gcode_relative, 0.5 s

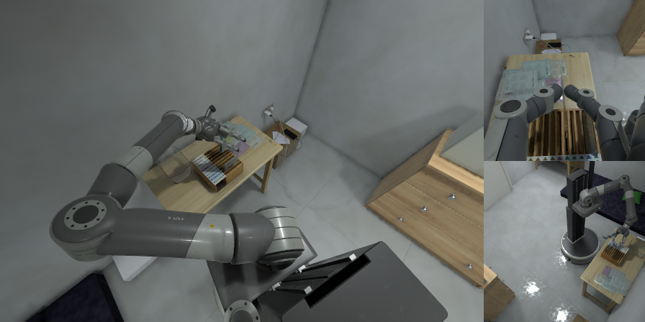R 592 -99 309, 19 -77 -61, -98 -20 -6, 1, tips 0 -15 177, 30 120 162, 0 10 180, -30 115 165. Base. Head -28 55. Camera 4 123 932, 51 -27 -82, -47 -88 0

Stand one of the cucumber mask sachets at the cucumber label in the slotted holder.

G91 G1 X-10.4 Y37.6 Z-32.2 A0.2 B0.2 C-0.6 S0.0
